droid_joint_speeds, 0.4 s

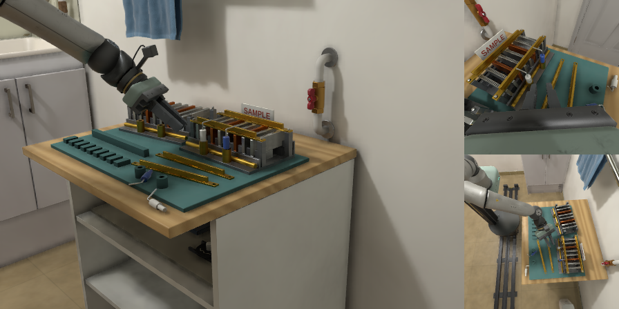R joints -105 -62 -126 97 -125 48 -78, 554 -489 95, 40 -65 -65, -84 -54 3, 18. Torso joints 455. Base. Camera -59 -1367 400, 62 71 -34, 75 -66 -2

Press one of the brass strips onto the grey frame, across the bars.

[0.03, -0.16, -0.12, -0.11, -0.08, 0.44, 0.51, 0.83, 0.000, 0.000, 0.000, 0.000]
